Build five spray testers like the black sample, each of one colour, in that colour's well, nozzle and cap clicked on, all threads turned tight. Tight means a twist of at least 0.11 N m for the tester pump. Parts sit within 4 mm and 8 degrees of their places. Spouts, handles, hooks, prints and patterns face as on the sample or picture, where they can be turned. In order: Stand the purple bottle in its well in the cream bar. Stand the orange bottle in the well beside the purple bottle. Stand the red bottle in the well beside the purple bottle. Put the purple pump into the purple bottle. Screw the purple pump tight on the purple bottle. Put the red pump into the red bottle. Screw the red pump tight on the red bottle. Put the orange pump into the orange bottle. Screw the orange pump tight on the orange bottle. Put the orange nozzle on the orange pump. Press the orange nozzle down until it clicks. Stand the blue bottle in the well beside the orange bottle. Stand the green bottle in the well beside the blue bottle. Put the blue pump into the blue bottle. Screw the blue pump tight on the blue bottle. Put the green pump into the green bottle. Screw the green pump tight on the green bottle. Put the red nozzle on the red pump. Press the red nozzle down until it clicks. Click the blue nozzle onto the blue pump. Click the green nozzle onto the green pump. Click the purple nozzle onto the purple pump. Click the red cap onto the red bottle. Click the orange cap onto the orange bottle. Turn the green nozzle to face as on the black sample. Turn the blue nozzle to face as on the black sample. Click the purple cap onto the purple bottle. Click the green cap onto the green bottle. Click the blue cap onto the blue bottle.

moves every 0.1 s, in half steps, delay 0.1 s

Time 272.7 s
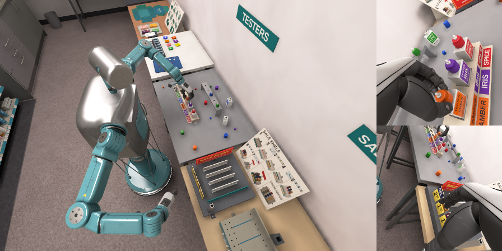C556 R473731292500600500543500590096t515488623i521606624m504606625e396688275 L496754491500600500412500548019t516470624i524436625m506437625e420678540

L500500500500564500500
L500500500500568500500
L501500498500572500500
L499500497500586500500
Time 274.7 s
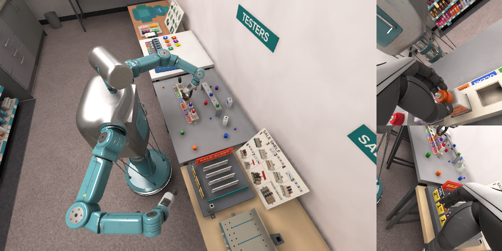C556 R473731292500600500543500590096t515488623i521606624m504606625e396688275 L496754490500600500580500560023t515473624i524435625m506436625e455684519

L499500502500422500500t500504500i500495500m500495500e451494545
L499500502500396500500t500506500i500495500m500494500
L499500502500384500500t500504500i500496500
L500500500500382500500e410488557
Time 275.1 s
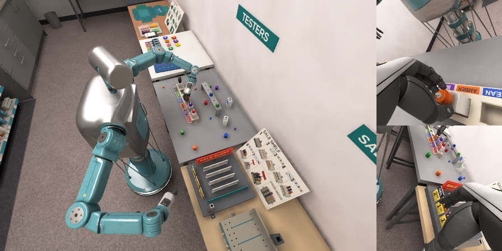C556 R473731292500600500543500590096t515488623i521606624m504606625e396688275 L496754491500600501531499595032t515477624i524430625m506430625e446683527

L500498500499390497500
L500498500499400497500
L499500502498412499500
L500500500498424499500e459480517
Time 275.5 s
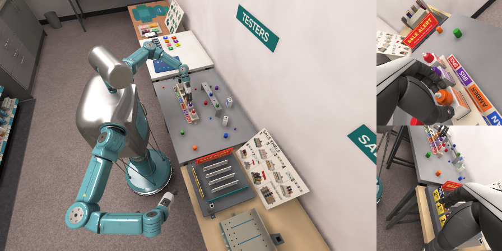C556 R473731292500600500543500590096t515488623i521606624m504606625e396687275 L496754491500600501455499589034t515478624i524429625m506429625e428680537

L498500499500432500500
L499498497500436500500
L498500499498438499500
L500500500498436499500
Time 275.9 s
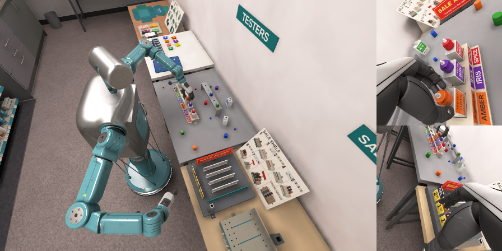C556 R473731292500600500543500590096t515488623i521606624m504606625e396688275 L496754491500600501418499557034t515478624i524429625m506429625e422677540

L502500501500432500500
L502500501500428500500
L502500501501414498500
L502500501501400498500
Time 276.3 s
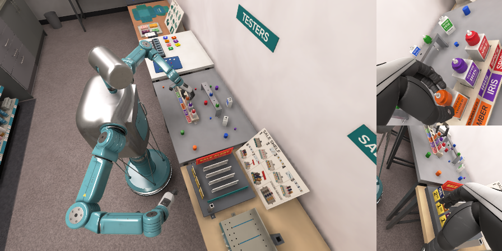C556 R473731292500600500543500590096t515488623i521606624m504606625e396688275 L496754491499600500400499510034t515478624i524429625m506429625e421680540

L503498499501390498500
L503498499500384500500e587534455
L503500499500400500500
L500500500503426499500
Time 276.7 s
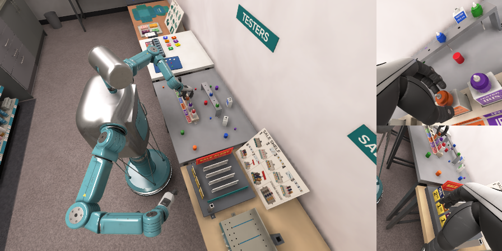C556 R473731292500600500543500590096t515488623i521606624m504606625e396687275 L496754491500600499424500436034t515478624i524429625m506429625e434686534

L497500501502456501500
hold
hold
L500502500500504500500
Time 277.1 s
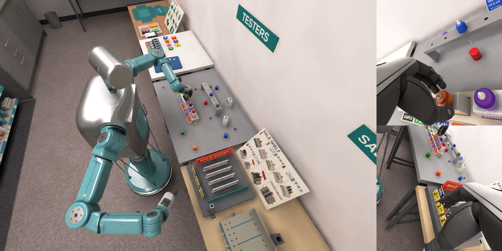C556 R473731292500600500543500590096t515488623i521606624m504606625e396687275 L496754491500600500444500417034t515478624i524429625m506429625e441690529

L502502501500506500500t500496500i500504500m501504500
L500500500500506500500
L500500500500506500500t500496500
L500500500500508500500t500496500i500504500m500504500
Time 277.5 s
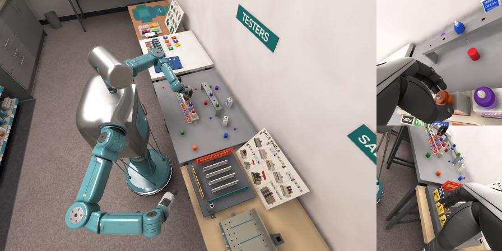C556 R473731292500600500543500590096t515488623i521606624m504606625e396687275 L496754491500600500441500420028t515475624i524432625m507432625e441689529

L500500500500514500500i500504500m500504500e494490506
L500500500500538500500t500497500i500504500m500504500
L500500500500566500500t500502500i499504500m500499500
L500500500500592500500t499500500i499500500m499500500
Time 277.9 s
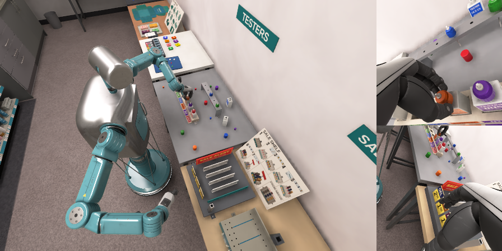C556 R473731292500600500543500590096t515488623i521606624m504606625e396687275 L496754491500600500425500434023t515473624i524436625m507435625e438687531

L500502500500604500500t500493498i499502499m499503499
L499502502500600500500t501485496i499504498m499506498
L499500502498584499500t501482495i499507498m500508497e456472517
L502498501498550499500t501484496i499508498
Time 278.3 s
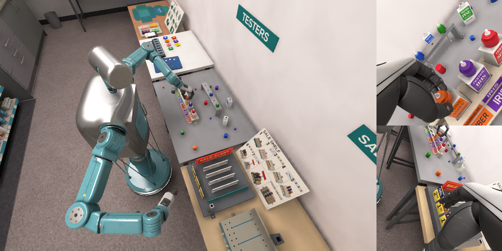C556 R473731292500600500543500590096t515488623i521606624m504606625e396687275 L496754491500600501400500498021t516471624i524435625m506436625e424682539

L502498501t500486496
hold
hold
hold
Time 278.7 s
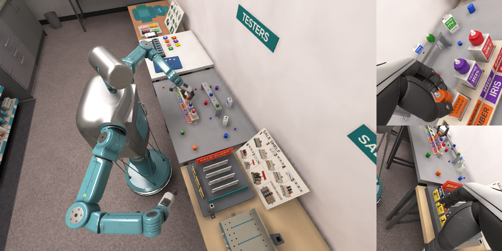C556 R473731292500600500543500590096t515488623i521606624m504606625e396688275 L496754491500600500401500513020t516470624i524436625m506436625e421680540

L500500500500508500500
L500500500500520500500
L500500500499534502500
L500502500499544502500
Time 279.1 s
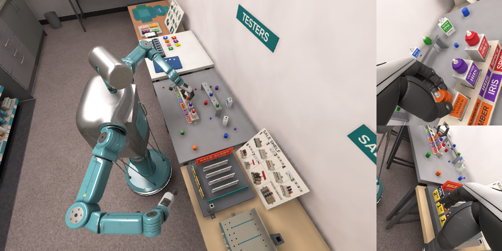C556 R473731292500600500543500590096t515488623i521606624m504606625e396688275 L496754491500600500403500522020t516470624i524436625m506436625e421680540

L499500502500550500500
L499500502500552500500
L502500501500552500500
L502500501500552500500
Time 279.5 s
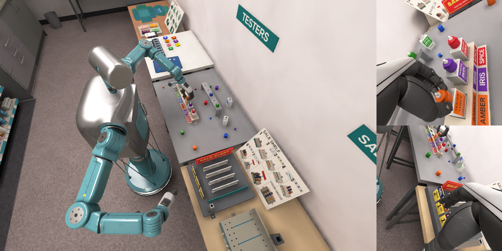C556 R473731292500600500543500590096t515488623i521606624m504606625e396688275 L496754491500600500417500555020t516470624i524436625m506436625e420678540

L500500500500552500500
L498500499500554500500
L498500499500554500500
L499500497500554500500
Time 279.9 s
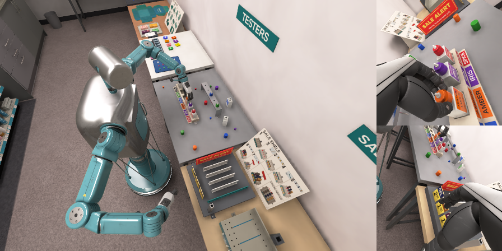C556 R473731292500600500543500590096t515488623i521606624m504606625e396688275 L496754491500600500444500583020t516470624i524436625m506436625e424678539

L501500498500552500500
L500500500500552500500e536504485
L500500500500552500500
L500500500500552500500
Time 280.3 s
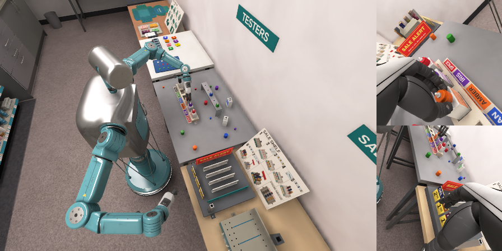C556 R473731292500600500543500590096t515488623i521606624m504606625e396687275 L496754491500600500474500597020t516471624i524436625m506436625e431680536

L500502500500552500500
L500500500501552498500t498487496
L500500500503552499500
L500500500502552501500e543500473
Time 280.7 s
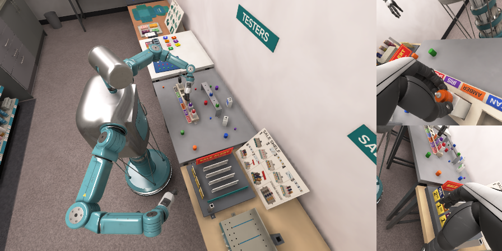C556 R473731292500600500543500590096t515488623i521606624m504606625e396687275 L496754491500600500517500599020t517471624i524436625m506437624e439682532

L500500500502552501500
L500498500500552500500
L500498500500552500500
L500500500500492500500t494486496m500504499
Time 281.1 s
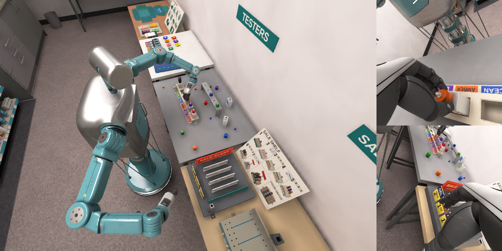C556 R473731292500600500543500590096t515488623i521606624m504606625e396688275 L496754491500600500552500585019t520471624i523436625m506438624e447683526

hold
Lt491486496
hold
hold
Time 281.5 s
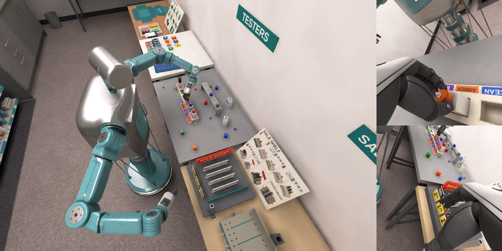C556 R473731292500600500543500590096t515488623i521606624m504606625e396688275 L496754491500600500545500589019t518471624i523436625m506438625e447684527

hold
Lt495490497i500506498m500504498
L500498500t498497499i500502499m500501499
L498496499t500501500i500499500m500499500
L498490499t500501500i500499500
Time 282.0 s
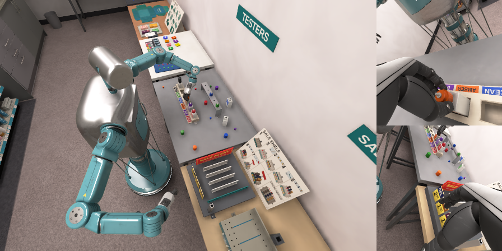C556 R473731292500600500543500590096t515488623i521606624m504606625e396688275 L496754491500600500545500589019t518471624i524436625m506438625e447684527

L500480500t499502500i500498500m500498500
L499466502500498500500t499502500i500498500m500497500
L492448509500488500500t498506500i500494500m500492500e477470521
L481436519500476500500t498507500i500494500m500491500
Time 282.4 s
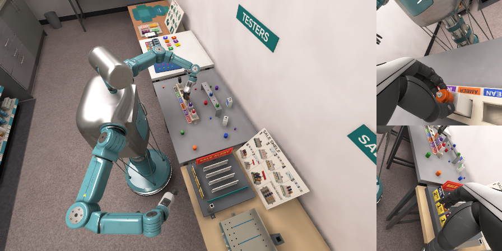C556 R473731292500600500543500590096t515488623i521606624m504606625e396688275 L496750491500600500545500590024t518473624i524433625m506435625e446682528

L459448538499462502500t498505500
L439468559497450501500t498502500m501497500
L430484570497442501500
L428494570497438501500
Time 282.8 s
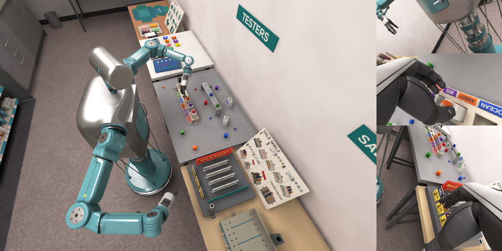C556 R473731292500600500543500590096t515488623i521606624m504606625e396688275 L488740499500600500520500598037t516479624i524427625m506427625e430676537

L428500570497436501500t499500500
L428504570498436499500
L428508570498436499500
L428510570498436499500
